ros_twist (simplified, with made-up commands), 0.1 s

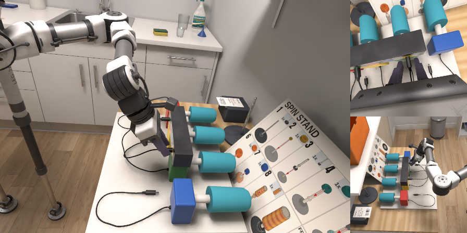R 732 -53 136, 52 10 -85, 18 -98 0, 30. Camera 756 -500 553, -2 82 -57, 99 11 13

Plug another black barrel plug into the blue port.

twist: {linear: {x: -0.043, y: -0.011, z: 0.049}, angular: {x: 0.00, y: 0.00, z: 0.00}}
gripper: {position: 0.030}
